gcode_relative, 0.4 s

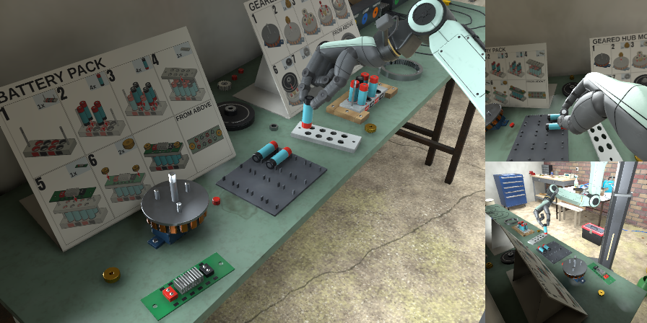R 344 384 157, -42 49 -77, 75 66 0, 5, tips 19 39 149, 21 74 150, 8 54 76, -14 52 67. Base. Camera -537 393 642, 79 12 -60, 14 -99 -1

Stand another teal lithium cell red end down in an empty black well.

G91 G1 X80.7 Y-46.9 Z13.2 A0.3 B-0.1 C-10.6 S0.0
